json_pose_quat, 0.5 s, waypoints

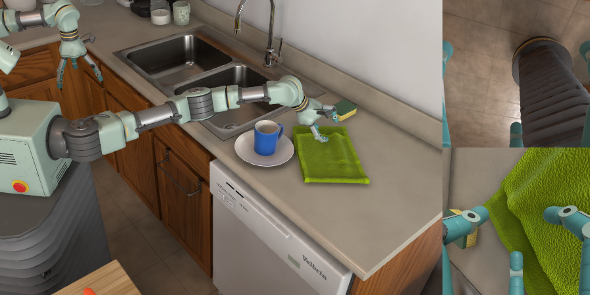R 402 -917 49, 26 -63 -73, -28 68 -68, 69, tips 0 -43 146, 37 22 146, -37 21 146. L 489 -14 130, 0 0 -100, 0 -100 0, 142, tips 0 82 147, 71 -41 147, -71 -41 147. Camera -858 -703 936, 78 9 -62, 12 -99 1
{"right": {"position": [0.402, -0.917, 0.049], "rotation": [0.071, -0.181, 0.913, -0.358], "gripper": 0.069, "thumb": [0.000, -0.043, 0.146], "index": [0.037, 0.022, 0.146], "middle": [-0.037, 0.021, 0.146]}, "left": {"position": [0.489, -0.014, 0.130], "rotation": [0.001, -1.000, -0.001, 0.001], "gripper": 0.142, "thumb": [0.000, 0.082, 0.147], "index": [0.071, -0.041, 0.147], "middle": [-0.071, -0.041, 0.147]}}

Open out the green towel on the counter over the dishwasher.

{"right": {"position": [0.403, -0.917, 0.033], "rotation": [0.070, -0.181, 0.913, -0.359], "gripper": 0.070, "index": [0.037, 0.021, 0.146], "middle": [-0.037, 0.022, 0.146]}, "left": {"rotation": [0.000, -1.000, -0.001, 0.001]}}
